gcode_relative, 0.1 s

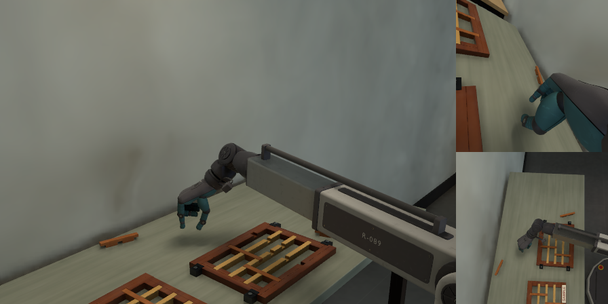R 825 -33 68, 5 4 -100, 72 69 6, 14, tips 15 25 122, 15 70 123, 6 36 87, -9 32 78, -18 32 70. Base. Camera -145 821 687, 66 -69 -30, -72 -69 0

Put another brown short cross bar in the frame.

G91 G1 X10.4 Y6.7 Z-0.1 A1.4 B0.8 C-3.8 S13.5
